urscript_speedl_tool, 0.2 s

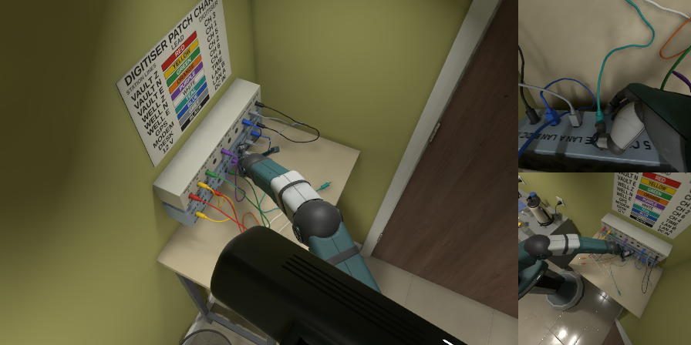R -106 1023 796, -33 20 92, -6 97 -23, 9, tips 18 29 107, 18 64 108, 6 43 72. Base. Camera 2004, -3 82 57, 100 4 0

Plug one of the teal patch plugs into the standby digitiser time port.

speedl(in_tool([0.027, 0.007, -0.068, 0.00, 0.00, 0.00]), a=5)
rq_move(222)
set_thumb([0.004, 0.007, -0.001])
set_index([0.003, -0.005, -0.001])
set_middle([0.001, 0.003, 0.012])
set_base([0.000, 0.000, 0.00])
